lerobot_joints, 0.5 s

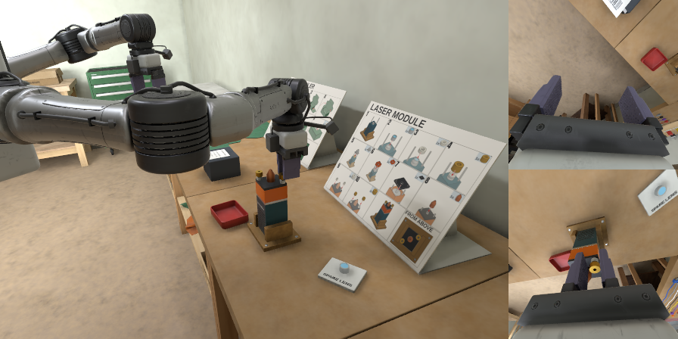R joints 84 81 -87 92 89 -87 -136, 453 -569 179, 0 0 -100, -55 -84 0, 22. L joints 103 6 -85 94 103 -96 89, 441 -80 331, 0 0 -100, 0 -100 0, 94. Torso joints 360. Base. Camera -128 -963 495, 69 60 -40, 63 -77 -6
{"right_j1.pos": 84.2, "right_j2.pos": 81.1, "right_j3.pos": -87.5, "right_j4.pos": 92.1, "right_j5.pos": 89.0, "right_j6.pos": -87.1, "right_j7.pos": -135.7, "right_grip.pos": 23, "left_j1.pos": 102.8, "left_j2.pos": 6.0, "left_j3.pos": -84.6, "left_j4.pos": 93.8, "left_j5.pos": 103.2, "left_j6.pos": -95.7, "left_j7.pos": 89.1, "left_grip.pos": 100, "t1.pos": 360.4, "forward.pos": 0.0, "left.pos": 0.0, "turn_left.pos": 0.0}

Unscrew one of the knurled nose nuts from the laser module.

{"right_j1.pos": 80.9, "right_j2.pos": 83.5, "right_j3.pos": -84.0, "right_j4.pos": 94.0, "right_j5.pos": 89.0, "right_j6.pos": -87.0, "right_j7.pos": -68.3, "right_grip.pos": 23, "left_j1.pos": 102.8, "left_j2.pos": 6.0, "left_j3.pos": -84.6, "left_j4.pos": 93.8, "left_j5.pos": 103.1, "left_j6.pos": -95.7, "left_j7.pos": 89.1, "left_grip.pos": 100, "t1.pos": 360.4, "forward.pos": 0.0, "left.pos": 0.0, "turn_left.pos": 0.0}
